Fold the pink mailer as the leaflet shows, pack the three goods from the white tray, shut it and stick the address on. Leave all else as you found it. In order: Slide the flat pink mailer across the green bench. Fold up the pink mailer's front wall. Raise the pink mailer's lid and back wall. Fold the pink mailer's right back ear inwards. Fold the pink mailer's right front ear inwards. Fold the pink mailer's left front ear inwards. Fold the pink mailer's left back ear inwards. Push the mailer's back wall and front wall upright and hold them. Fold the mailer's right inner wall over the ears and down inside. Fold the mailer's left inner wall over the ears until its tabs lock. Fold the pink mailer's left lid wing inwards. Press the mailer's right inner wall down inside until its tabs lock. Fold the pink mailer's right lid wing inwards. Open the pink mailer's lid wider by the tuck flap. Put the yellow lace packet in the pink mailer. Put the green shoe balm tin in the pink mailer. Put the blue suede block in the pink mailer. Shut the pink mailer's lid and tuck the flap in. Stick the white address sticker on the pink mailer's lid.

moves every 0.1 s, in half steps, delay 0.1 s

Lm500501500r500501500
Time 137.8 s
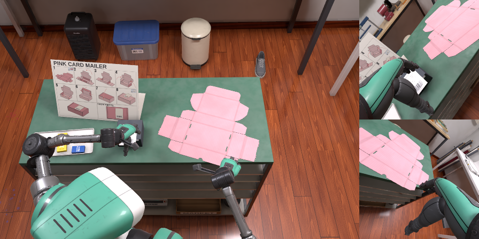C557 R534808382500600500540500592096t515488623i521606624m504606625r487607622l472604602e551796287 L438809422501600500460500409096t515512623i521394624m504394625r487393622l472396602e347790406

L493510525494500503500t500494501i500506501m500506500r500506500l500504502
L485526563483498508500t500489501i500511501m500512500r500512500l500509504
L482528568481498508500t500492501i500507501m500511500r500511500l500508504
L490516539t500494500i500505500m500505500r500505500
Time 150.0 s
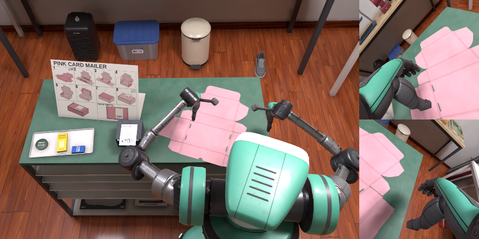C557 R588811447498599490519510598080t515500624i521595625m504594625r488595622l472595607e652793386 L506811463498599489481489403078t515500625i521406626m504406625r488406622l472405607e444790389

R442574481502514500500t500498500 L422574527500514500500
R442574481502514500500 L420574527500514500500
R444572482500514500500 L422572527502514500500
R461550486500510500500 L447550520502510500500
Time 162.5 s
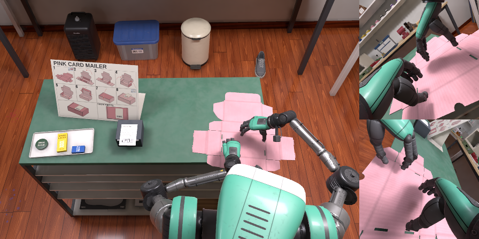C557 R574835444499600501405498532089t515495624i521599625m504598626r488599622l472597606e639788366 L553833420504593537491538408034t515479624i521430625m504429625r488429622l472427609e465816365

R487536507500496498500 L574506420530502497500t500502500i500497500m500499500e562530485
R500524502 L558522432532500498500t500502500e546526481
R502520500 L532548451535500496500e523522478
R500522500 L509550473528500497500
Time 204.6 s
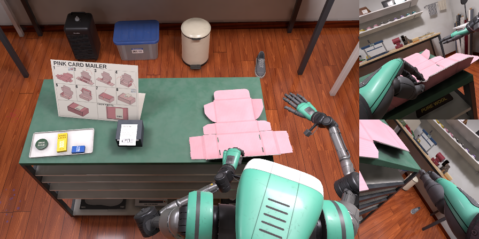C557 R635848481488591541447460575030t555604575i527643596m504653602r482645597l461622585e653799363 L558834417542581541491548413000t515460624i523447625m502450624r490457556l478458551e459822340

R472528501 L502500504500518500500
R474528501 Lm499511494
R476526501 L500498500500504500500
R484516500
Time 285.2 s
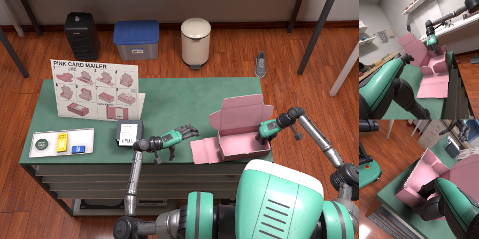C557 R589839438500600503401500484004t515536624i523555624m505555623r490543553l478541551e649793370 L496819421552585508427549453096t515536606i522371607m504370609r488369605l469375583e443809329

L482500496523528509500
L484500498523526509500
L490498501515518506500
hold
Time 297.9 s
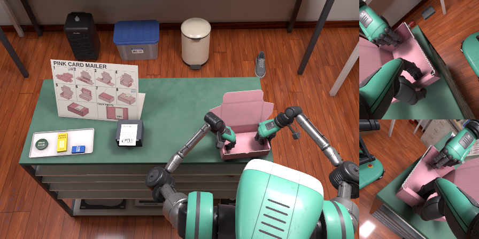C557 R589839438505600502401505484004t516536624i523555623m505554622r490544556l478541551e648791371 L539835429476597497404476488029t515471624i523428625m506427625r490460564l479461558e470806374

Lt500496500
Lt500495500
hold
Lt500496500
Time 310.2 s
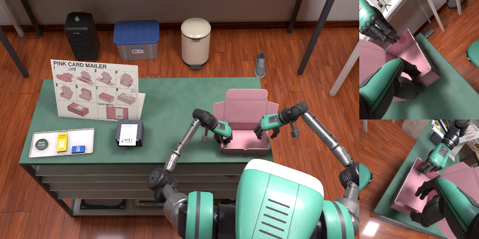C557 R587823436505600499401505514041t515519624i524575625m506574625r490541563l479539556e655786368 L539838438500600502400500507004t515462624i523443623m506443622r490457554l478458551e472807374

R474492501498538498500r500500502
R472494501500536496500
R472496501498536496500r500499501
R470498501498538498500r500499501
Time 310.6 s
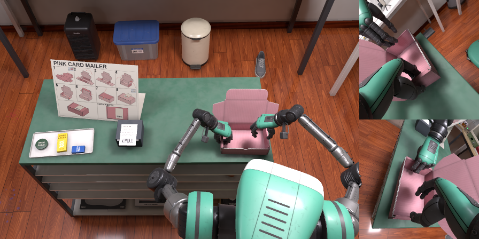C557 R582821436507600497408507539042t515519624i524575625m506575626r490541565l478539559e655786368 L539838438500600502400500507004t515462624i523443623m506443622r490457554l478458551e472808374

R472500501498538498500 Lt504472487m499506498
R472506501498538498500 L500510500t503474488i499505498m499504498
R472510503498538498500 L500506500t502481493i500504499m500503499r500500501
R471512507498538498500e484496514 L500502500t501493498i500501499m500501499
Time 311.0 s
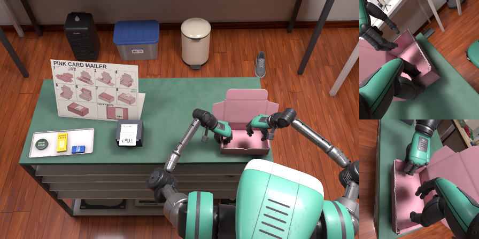C557 R576822436507600494422509562042t515519624i524575625m506575626r490540566l478539560e654786369 L539838438500600502400500507004t515462624i522442624m506443623r490457554l478458551e472807374

R469514507498536496500 L500496500t500501500i500500499m501500500
R471516507498536496500 L498494500t500502500i500499500m500499500
R471518505496538498500 L498494500t500500499i500501500m500501500
R477520503496538498500 L498496498t500500499i500500501m500499500r500500499
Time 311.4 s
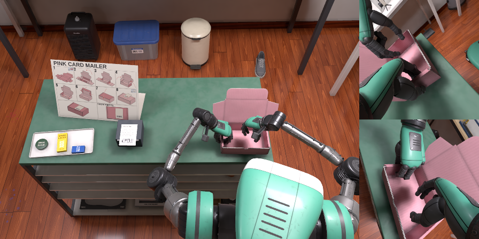C557 R570825437507599490441512580042t515519624i524575625m506575626r490540566l478539560e650785372 L539837439500600501400500507008t516465625i523441623m506442623r490457555l478458551e472807375

R480528502498536498500 L500490498t500502500i500498500m500497500
R484554502500522498500 L500462500t500512500i500488501m500488501r500500503l500501503
R488578501500510500500 L498434502t500508500i500492501m500494501r500501504
R494568499 L490426501496496498500t500509500i501489501m500491502r500502507
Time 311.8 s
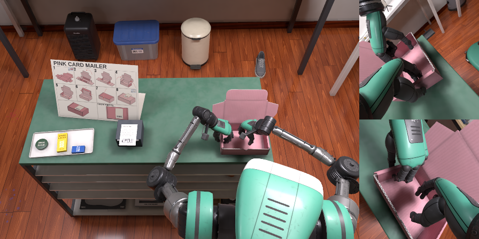C557 R566833438506599487458514590042t515519624i524575625m506575626r490540566l478539560e645788374 L539832438500600500400500507020t515470624i523435624m506435623r490457556l478459552e472807375

R498542500500500500500 L480436498493492493500t500510500i501488501m500489501r500501503l501502503
R500524500 L472452495486484484500t500514500i501484500m500484501r500503504l501502503
R500522500 L466466494482478478500t500517500i500482500m500482500r500502504l501500502
R498522500 L464476494479476475500t500514500m500487500l501500502
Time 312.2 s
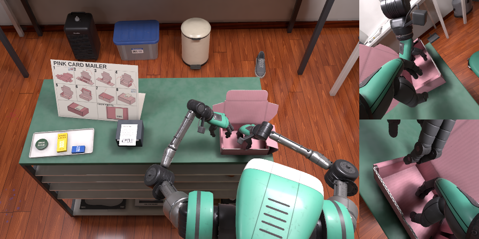C557 R566842438506599487458514590041t515519624i524575625m506575625r490540566l478539560e643793373 L535820438508599494400508499048t515483624i524419625m506421625r490460562l478461556e470803376

R500526498 L462476496479476475500i500494500m500494500e469504474
R500528496 L462478496477476475500i500501500r500500502l500501502
R503526494i500504501m501504501 L458478497477476475500i500502500r500499501l500500502
Ri500505501 L458480497479476475500r500499501
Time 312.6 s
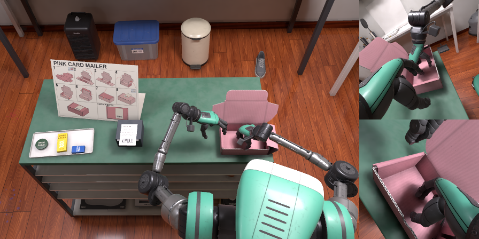C557 R565842438504599490458511590038t515519624i523571624m506572624r490540566l478539560e643793373 L528815436527595482405523480068t515495624i524411625m506412625r490461565l479461558e464804371

Ri501506502m501505502 L462480502479474475500t500502500i500498500m500498500
Ri501507502m501506501 L469488511478474479500t500508500i500492500m500492500l500500501
Rm501506502 L473496521478472481500t500510500i500490500m500490500
Ri501508502m501506502 L481502528478470485500
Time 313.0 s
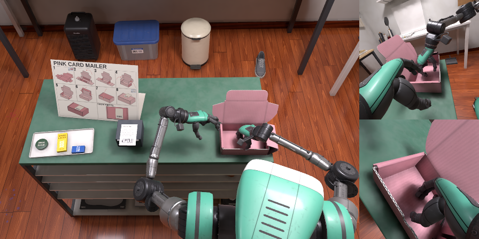C557 R566842438504599490458511590039t515519624i523572624m506573624r490540566l478539560e644794372 L521811436545586475415533459077t515499624i524407625m506407625r490460566l479461559e459807365

Ri501508502m501506502 L484506532477468489500
Ri501509502 L486506535477468491500
L486510539477466491500
Ri501510502m500506502 L488512539477466489500
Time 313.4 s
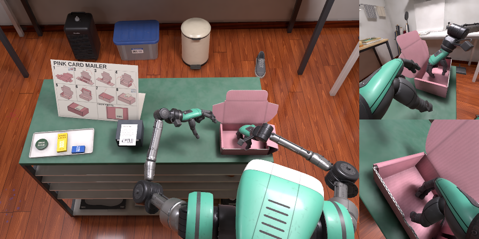C557 R566842438504599490458511590040t515519624i523572625m507574625r490540566l478539560e644794372 L519812442558577473429531437088t515505624i524402625m506402625r490460566l478461560e458808363

Ri502510502m500507502 L487512541479468490500
Ri502511502 L487510541479468490500
L487510541477466491500
Ri502512501 L488512539477466491500
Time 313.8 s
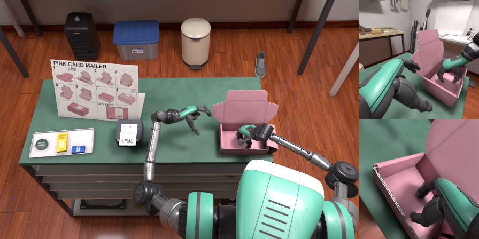C557 R566842438504599490458511590040t515519624i523573626m507575625r490540566l478539560e644794372 L516813449569568477448524418088t515505624i524402625m506402625r490460566l478461560e459809362

L488512539477468489500
Ri502513501 L488512539479468490500
L488510539479466490500
Ri503513501 L488510539477466491500
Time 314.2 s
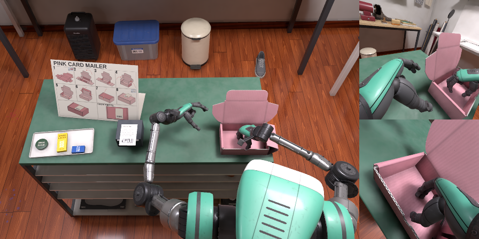C557 R566842438504599490458511590041t515519624i523573625m507575625r490540566l478539560e644794372 L514815457579560483470513406088t515505624i524402625m506402625r490460566l478461560e459810362

Ri503514501 L488510539477468491500
L487510541479468492500
Ri503514501 L487512541479466490500
Ri503515501 L488512539477466489500
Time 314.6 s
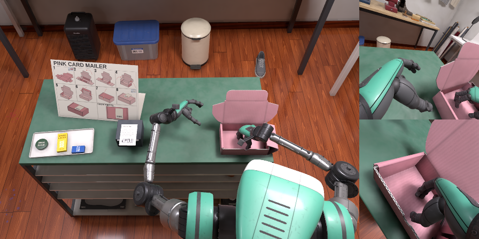C557 R566842438504599490458511590041t515519624i523573625m507576625r490540566l478539560e644794372 L512816464585552493492498400088t515505624i524402625m506402625r490460566l478461560e459809362

L488512537477466489500
Rm499505502 L488510539477468491500
Ri503516500 L490510537479470492500e497490508
L493506525487480494500
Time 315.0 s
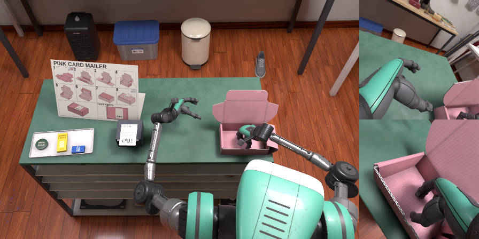C557 R566842438504599490458511590041t515519624i523573625m507576625r490540566l478539560e644794372 L510817472589546505514482403088t515505624i524402625m506402625r490460566l478461560e459809363

Ri503516500
hold
hold
Rm500505502
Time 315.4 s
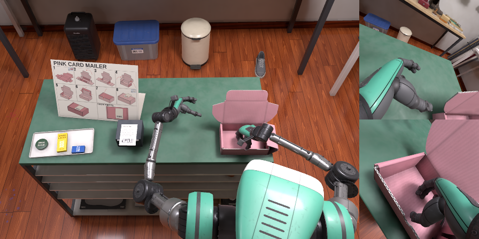C557 R565842438504599490458510590044t515519624i524579625m506575625r490540566l478539560e644794372 L509817474589544508520478405088t515505624i524402625m506402625r490460566l478461560e459808364

Ri502510501
Ri502509501 L499504506
Ri502508501m501505502 L499506508
Ri502508502
Ri502507502
Ri501507502
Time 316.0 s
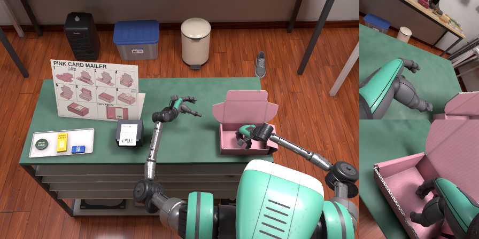C557 R565842438504599491458510590044t515519624i524578626m506575626r490540566l478539560e644794372 L509818474589544508520478405088t515505624i524402625m506402625r490460566l478461560e459808364

Ri501507501m500504501
Ri501506501
Ri501506500
Lt500501500i499498500m500499500r500500503
Ri501505500m500503500 Lt500503500i498496500m499497501r499501520l501502510
Lt500506499i498494499m498494500r497480547l500495533
Ri501504501 Lt500506499i498495499m498493500r497451552l496466547
Lr498439534l491438533
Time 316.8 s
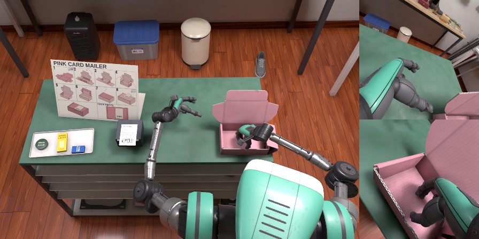C557 R565842438504599491458510590043t515519624i524577625m506576625r490540566l478539560e644794372 L509818474589544508520478405096t515509624i522397625m506399626r490460588l480464572e459808364

Rm501502501 Lr500453510
Ri500503501 Ll498469496
Lr500489498l501487495
L513508510500496500500t500491501i500504501m500504500r500504499l501507503
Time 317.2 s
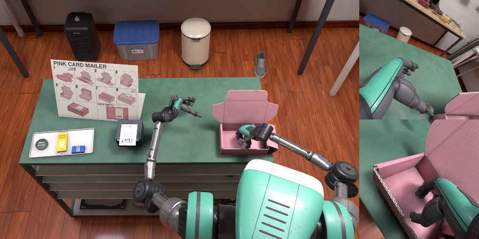C557 R565842438504600491458510590043t515519624i524577626m506576625r490540566l478539560e644794372 L509818474589544508520478405096t515512623i521394624m504394625r488398622l471403606e459808364

L543518525502492500500t500485501i500510501m500510500r500511500l500506503
Ri500503500 L571522532504490498500t500484501i500512501m500512500r500512500l500506503
Ri500502500m500501500 L578516519504492498500t500487500i500512500m500512500r500512500l500505502
L569504498t500493500i500511500m500512500r500505500l500507502
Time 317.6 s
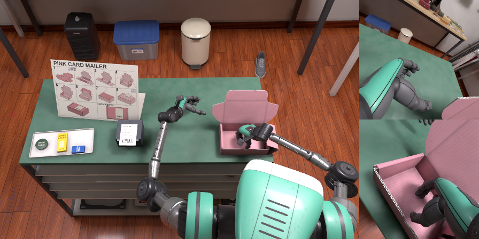C557 R565842438504599491458510590043t515519624i524577626m507576625r490540566l478539560e644794372 L517820478589544513524479405081t515499624i521404625m504403625r488406622l472406607e463810366

Rm500501501 L555496480t500495500i500501500m500501500r500503500l500503501
L538492470504500500500t500486500i500505501m500503500r500503500l500503500
Ri500501501 L522492462512500499500t500499500i500503500m500503500r500504500
L511490457520500498500t500495500i500504500m500503500
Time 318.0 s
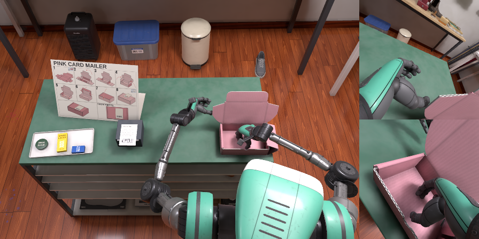C557 R565842438504599491458510590043t515519624i524576625m506576625r490540566l478539560e644794372 L528820475589543515526481405063t515489624i521411626m504410625r488412622l472411609e465812365

L505490452524502499500t500507500i500502499m500504500
L501490454524502499500t500507500
L501490454524502499500t500509500
L501490460520500498500t500508500
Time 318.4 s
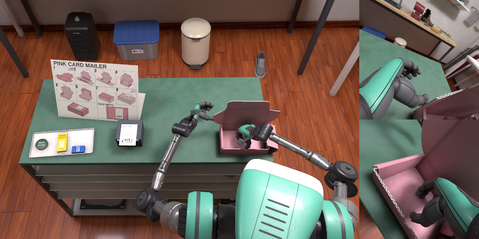C557 R565842439504599491458510590042t515519624i524576625m506575625r490540566l478539560e644794372 L529817466589540522526496403056t515486624i521416625m505415625r488415622l472413609e460816355

Ri501501502 L503494476512500499500t500507500
hold
L502502502t501507500
Rm500501501
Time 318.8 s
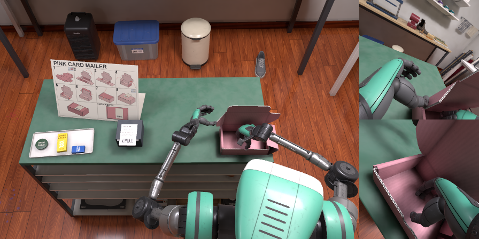C557 R565842439504599491458510590042t515519624i524576626m507575626r490540566l478539560e644794372 L529816460589538526526506404058t514489625i521416625m505416625r488415622l472413609e458818349

hold
Ri500501500 L504506500t501507499
L507512495498502500500
L513514491496506500500
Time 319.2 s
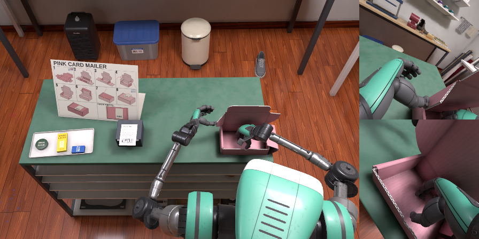C557 R565842439504600491458510590042t515519624i524575626m506575626r490540566l478539560e644794372 L529816460589537526526506404059t516490624i521416625m505416625r488415622l472413609e458818349

L519512490494510499500
L525508493492514499500t498507500
L529506495490518499500t498503500i500502500m499502500r500502500l500503500
L532504500490520501500t499496500i500503500r500503500
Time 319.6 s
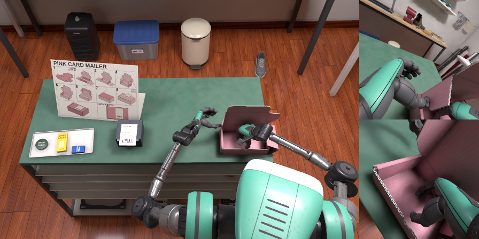C557 R565842439504600491458510590042t515519624i524575626m506575626r490540566l478539560e644794372 L533817458591537518519502402061t515492624i521416625m504416625r488415622l472413609e457817349

Rm500501500 L534500504490522501500t501486499i500507500m500503499r500505500l500505500
L530498503492518499500t502477498i500511499m500506499
L524496503494514499500t502472495i500515498m500509498r500505500l500504500
L520498504494512499500t501478495i500513498m500509499
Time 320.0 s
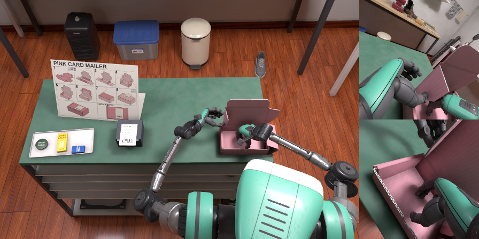C557 R565842439504600491458510590042t515519624i524576625m506576625r490540566l478539560e644794372 L539817457593538503505496400038t516476623i521425625m504421625r488420622l472418609e459815355

L517496506494510499500t500488497m500508499r500506500l500505500
L518494504496508500500t500502502i500503501m500504501r500510500l500510500
Rm500500501 L518492502t501505503m500503501r500510500l501510500
L518492502t501502502i500503500
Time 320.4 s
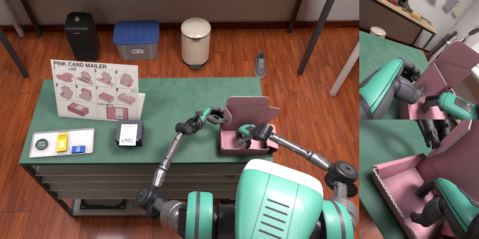C557 R565842439504599491458510590042t515519624i524575625m506575625r490540566l478539560e644794372 L542816457593537495498493400019t514465621i521432624m504429624r488429622l472427609e461814359

L518494502t501505501i500501500m500500501
L516494504t501501500i500503500m500502500r500504500l500504500
L515494506m500503500
L515496506t502498500i500502500r500501500
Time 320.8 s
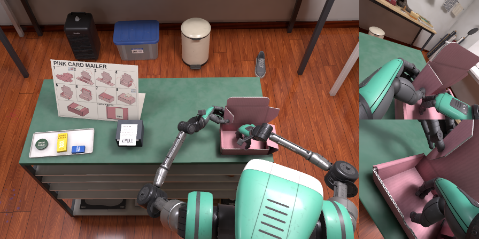C557 R565842439504599491458510590042t515519624i524575625m506575625r490540566l478539560e644794372 L545814457593537495497493400022t513469623i521433625m504431625r488434622l473433609e462814360

L515496506t503497500r500501500l500502500e501496506
L511496505i500501500m500501500
L509498505500498500500t502497500i500502500m500501500r500502499l500502500
L507498505t502496500i500503500m500502500
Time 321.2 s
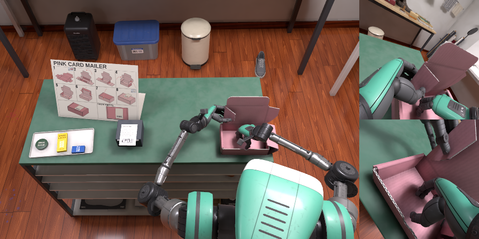C557 R565842439504599491458510590042t515519624i524575625m506575625r490540566l478539560e644794372 L547814458593537495497493400019t514468623i521434625m504433625r488435622l472435609e463813362

L508498503t502495499i500504499
L508498503t502494499i500505499m500503500l500502500
Lt502493498i500506499m500503499
L504500502t502492498i500506499l500502500
